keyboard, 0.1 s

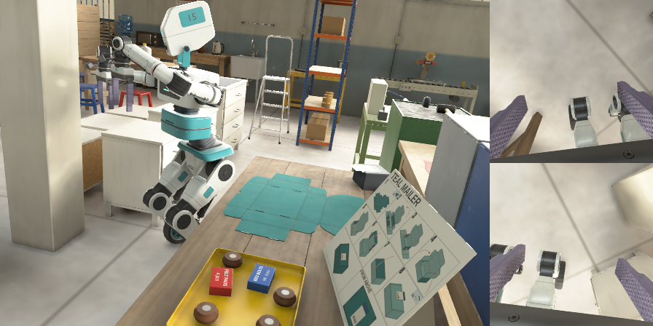R -671 434 2043, 0 100 0, -64 0 77, 128. L -497 367 1729, 0 100 0, -64 0 77, 128. Base. Camera 579, 3 32 95, 100 -9 0

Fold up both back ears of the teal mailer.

B 33 0 3.1
